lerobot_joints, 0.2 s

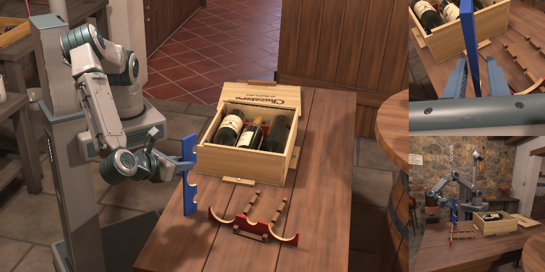R joints 126 54 26 81 34 89 -133, 46 -511 180, 89 24 -38, 26 -96 0, 24. Torso joints 515. Base. Camera -449 -1514 913, 42 76 -50, 88 -48 0
{"j1.pos": 126.5, "j2.pos": 54.3, "j3.pos": 25.8, "j4.pos": 81.0, "j5.pos": 34.5, "j6.pos": 89.0, "j7.pos": -132.5, "grip.pos": 22, "t1.pos": 514.9, "forward.pos": 0.0, "left.pos": 0.0, "turn_left.pos": 0.0}

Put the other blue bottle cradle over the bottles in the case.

{"j1.pos": 126.4, "j2.pos": 54.4, "j3.pos": 25.8, "j4.pos": 81.0, "j5.pos": 34.5, "j6.pos": 89.0, "j7.pos": -132.6, "grip.pos": 22, "t1.pos": 514.9, "forward.pos": 0.0, "left.pos": 0.0, "turn_left.pos": 0.0}
